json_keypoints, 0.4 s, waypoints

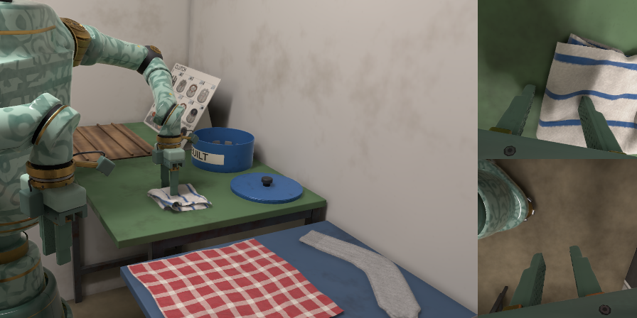R 328 -293 137, 0 0 -100, 87 -49 0, 30. L 331 286 20, 5 -6 -100, 65 -76 8, 53. Base. Camera 703 -902 537, -14 94 -32, 98 17 7
{"right": {"points": [328.2, -293.0, 257.3, 306.0, -280.5, 137.4, 349.9, -305.3, 137.2]}, "left": {"points": [325.4, 293.3, 139.6, 354.7, 258.6, 22.7, 307.6, 313.5, 17.1]}, "base": [0.0, 0.0, 0.000]}

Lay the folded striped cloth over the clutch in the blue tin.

{"right": {"points": [328.1, -293.1, 257.0, 305.9, -280.7, 137.1, 349.8, -305.5, 137.0]}, "left": {"points": [327.3, 290.7, 132.1, 349.8, 264.3, 15.3, 322.2, 296.7, 10.5]}, "base": [-0.1, 0.1, 0.000]}
